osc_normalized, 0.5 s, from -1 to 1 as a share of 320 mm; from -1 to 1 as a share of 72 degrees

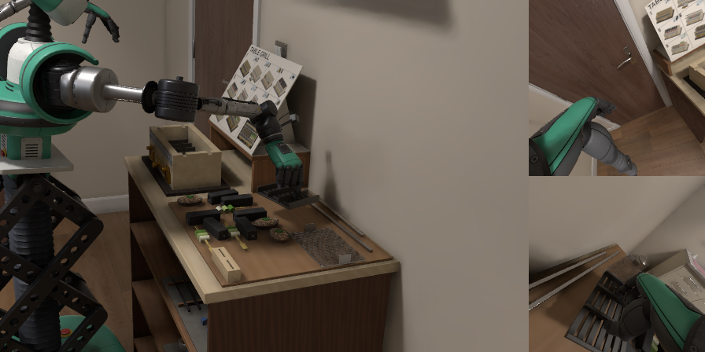R 558 -443 909, 0 0 -100, 14 -99 0, 27, tips 15 17 124, 14 75 125, 6 44 65, -9 40 58, -21 40 53. L 364 497 1189, 0 0 -100, -100 0 0, 96, tips 15 12 123, 21 -106 124, 4 -106 125, -13 -107 122, -28 -104 102. Base. Camera -363 -1726 1525, 51 79 -34, 84 -53 5

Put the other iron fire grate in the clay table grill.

[-0.123, 0.225, 0.133, -0.010, 0.010, 0.454, 0.74, 0.000, 0.000, 0.000, 0.000, 0.000, 0.000, 0.000, 0.003, -0.005, -0.003, 0.005, -0.004, 0.000, 0.000, 0.000, 0.000, 0.000, 0.000, 0.000, 0.000, 0.000, -1.00, 0.000, 0.000, 0.000, 0.000, 0.000, 0.000, 0.000, 0.000, 0.000, 0.000, 0.000, 0.000, 0.000, 0.000, 0.000, 0.000, 0.000, 0.000]
